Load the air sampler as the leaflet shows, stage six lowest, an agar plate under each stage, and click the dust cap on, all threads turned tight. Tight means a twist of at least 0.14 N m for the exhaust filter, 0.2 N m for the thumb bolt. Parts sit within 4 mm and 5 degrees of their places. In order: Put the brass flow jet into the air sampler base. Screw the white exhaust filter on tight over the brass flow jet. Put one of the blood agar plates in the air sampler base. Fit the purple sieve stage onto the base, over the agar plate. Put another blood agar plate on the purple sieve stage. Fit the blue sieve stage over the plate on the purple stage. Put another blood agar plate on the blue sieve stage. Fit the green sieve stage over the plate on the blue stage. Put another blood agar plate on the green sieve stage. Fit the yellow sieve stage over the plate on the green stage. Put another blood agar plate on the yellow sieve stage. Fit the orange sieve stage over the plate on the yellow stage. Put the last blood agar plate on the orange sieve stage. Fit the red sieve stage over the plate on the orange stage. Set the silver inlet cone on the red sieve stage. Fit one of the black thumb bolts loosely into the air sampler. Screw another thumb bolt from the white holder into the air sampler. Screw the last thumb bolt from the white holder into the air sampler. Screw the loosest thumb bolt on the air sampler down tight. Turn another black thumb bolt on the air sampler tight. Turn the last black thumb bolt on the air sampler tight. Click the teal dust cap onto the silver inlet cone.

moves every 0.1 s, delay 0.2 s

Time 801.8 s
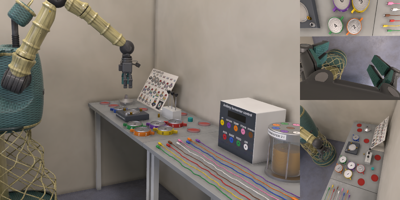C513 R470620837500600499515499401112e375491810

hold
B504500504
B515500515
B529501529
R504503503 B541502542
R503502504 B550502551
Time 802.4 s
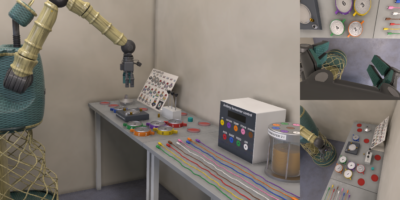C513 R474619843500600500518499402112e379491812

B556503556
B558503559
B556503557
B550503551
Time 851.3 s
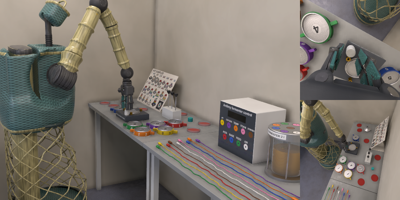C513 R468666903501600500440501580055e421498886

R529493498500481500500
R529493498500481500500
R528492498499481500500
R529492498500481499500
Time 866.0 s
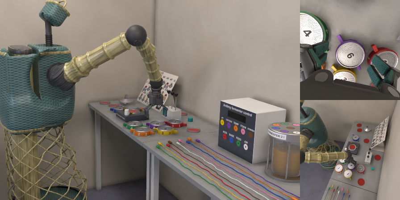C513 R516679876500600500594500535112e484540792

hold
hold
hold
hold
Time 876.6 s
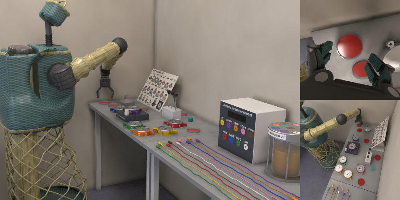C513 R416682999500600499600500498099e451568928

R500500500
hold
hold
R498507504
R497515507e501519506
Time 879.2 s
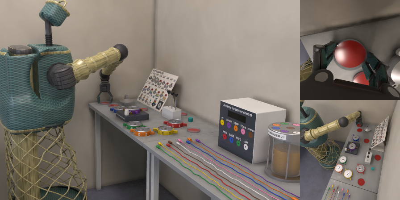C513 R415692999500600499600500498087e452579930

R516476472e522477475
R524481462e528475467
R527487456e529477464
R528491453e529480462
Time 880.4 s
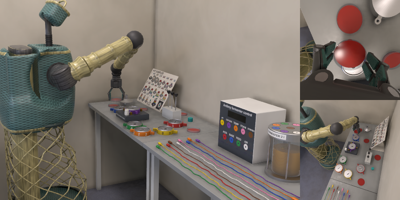C513 R444674985500600500600500498087e480553888

R529492453e515491451
R529492453e513492451
R529493454e512494450
R529495454e510495450
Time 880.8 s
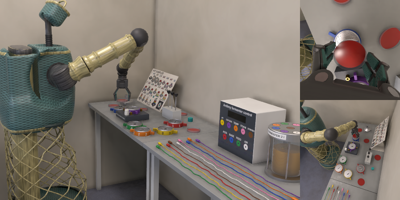C513 R456670964500600500600500498087e487548867

R528495455e507496451
R524497461499499499500e506498456
R519498469
R513499479
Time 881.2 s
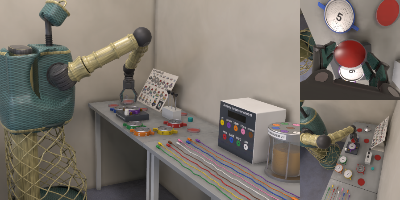C513 R469668944500600499600500498087e492546844

R507499487
R503500494
hold
hold
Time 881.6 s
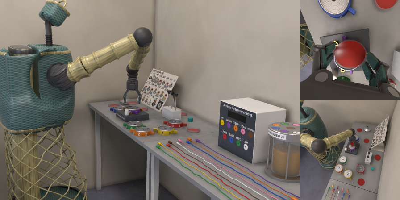C513 R475667934500600499600500499087e492546833

hold
hold
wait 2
R500501492
R500502484e502503483
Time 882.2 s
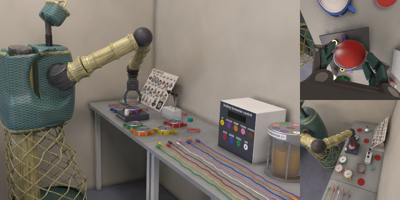C513 R475667933500600498600500499087e492546833

R499505483501500500500e503505483
R499509487
R499511494
R499511498
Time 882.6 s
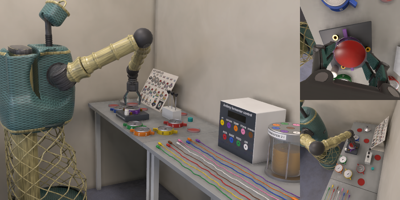C513 R475668928500600499600500499087e493547828

R500510500
R500508500
R499504500
R499501500
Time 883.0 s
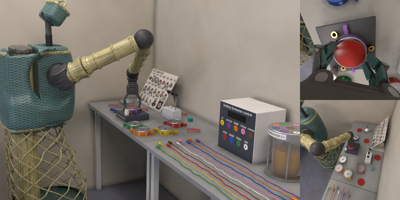C513 R475673926500600499600500499087e494548828

hold
hold
R500500500500500500510
hold
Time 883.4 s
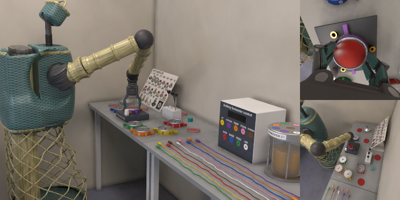C513 R475674926500600499600500499087e494549829

hold
hold
R500495501
R500487501
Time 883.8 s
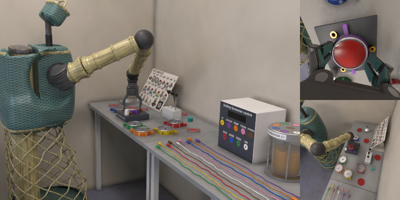C513 R475675926500600499600500499097e494549828

R495483508500498500515e497495501
R487486521500493500500e498498516
R482495533500489500500e498500534
R478505541500487500500e499505545
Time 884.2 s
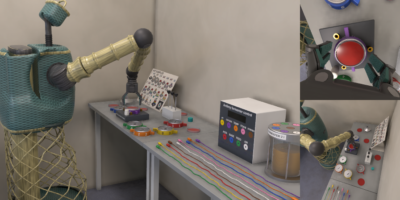C513 R474669929500600499600500501108e493547828

R475511544500486500500e500511550
R475514544500485500500e498513551
R476514543500485500500e496514549
R476514543501485500500e495516547
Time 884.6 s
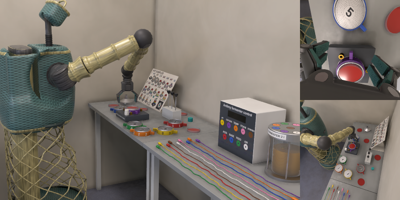C513 R464672947500600499598500521112e493549846

R479512539501487500500e494515541
R483511531501490500500e494513533
R487508523501492500500e495510524
R492505515501495500500e497506515
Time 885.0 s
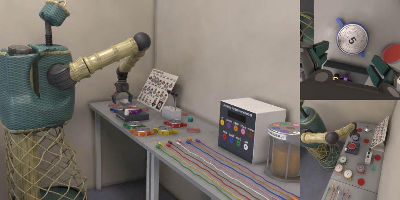C513 R454677964500600498591500541112e490555867

R496502508501498500500e498503508
R498501503e499501503
Re500501500
hold
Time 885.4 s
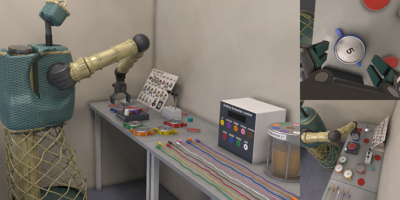C513 R451679970500600499588500547112e489558875

hold
hold
R500508500500498500500
R501516500500496500500
R501520500e503513506
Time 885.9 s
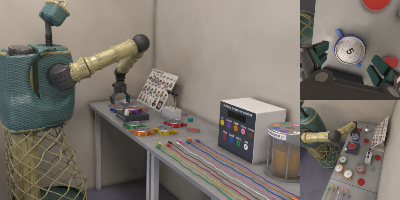C513 R451680970500600500588500547112e489558875

R500519500500499500500e503513505
R500516500
R500514501
R500511501
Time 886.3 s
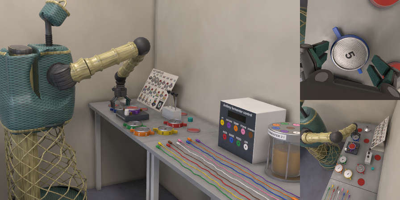C513 R451688970500600499586500551112e490563877

R500509500
R500505500
R500502500
hold
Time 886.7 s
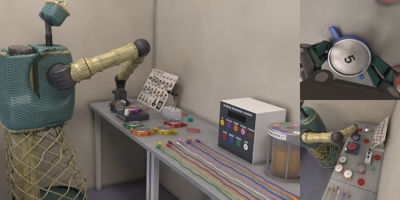C513 R451693970500600499586500551112e490566879

hold
R499500500500500500486
hold
hold
hold
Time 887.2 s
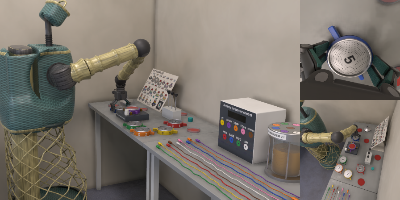C513 R451693970500600499586500550111e490566879

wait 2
R500491500
R501481499e500490492
R505470493500504500500e501483483
R510464485500510500500e502477474
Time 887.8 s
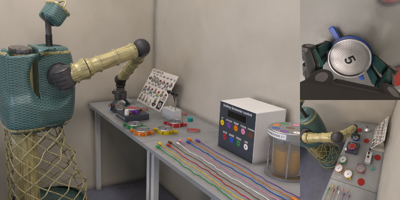C513 R451692970500600499586500550106e490565879

R514461479500514500500e502474467
R518464475500516500500e501474464
R518470473499517500500e501478464
R519476473499518500500e501482466
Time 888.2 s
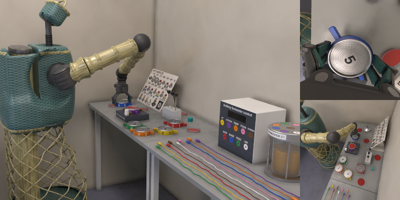C513 R455678965500600500592500539106e490556868

R519485474499518500500e501486469
R519492474500517500500e501490472
R518497474500517500500e501492473
R519498474500518500500e500493474
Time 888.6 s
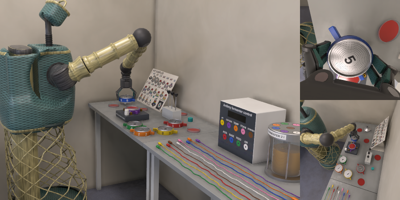C513 R464667953500600500599500513106e491547853

R518499474499517500500e500494475
R517498475499516500500e500495475
R515498479500514500500
R511498484500511500500
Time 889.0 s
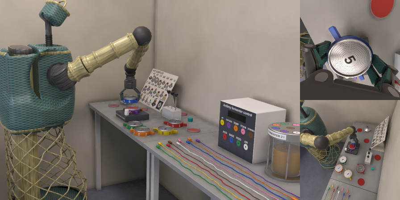C513 R472666941500600500599500486106e491544841

R507499490499507500500
R504499494499504500500
hold
R501499499
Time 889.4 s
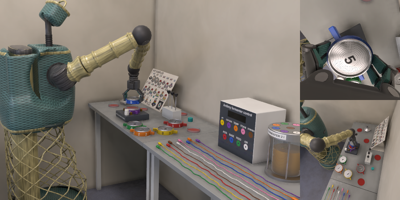C513 R477666934500600499595500469106e491543833

hold
hold
hold
hold
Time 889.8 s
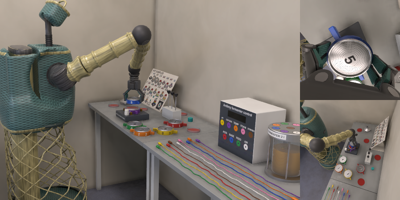C513 R478666933500600499595500468106e491542832

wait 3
R496501492
R494503485501501500490
R494505484e502503486
R495509488
R498512494
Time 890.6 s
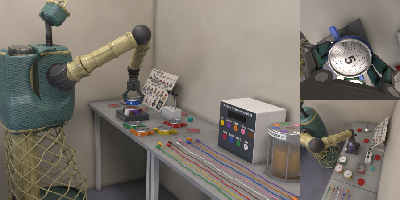C513 R477667930500600500595500467105e490542830

R499511499
R499509500
R499508500
R500508500
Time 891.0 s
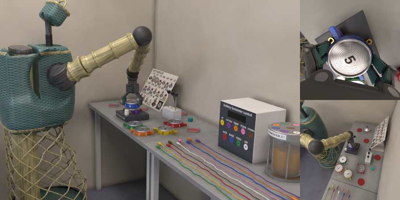C513 R475671927500600500594500467105e492544829

R500507501
hold
R499500500
hold
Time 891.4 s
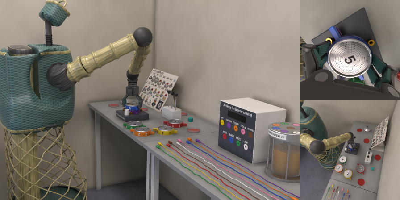C513 R475675926500600500594500467105e492545831

hold
hold
R500500500500500500510
hold
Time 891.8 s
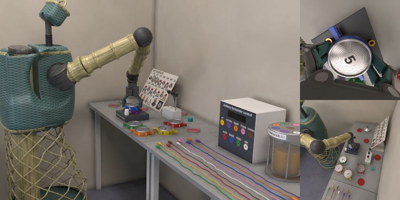C513 R475675926500600500594500467105e492545831

hold
hold
R500495500
R500486500e498496493
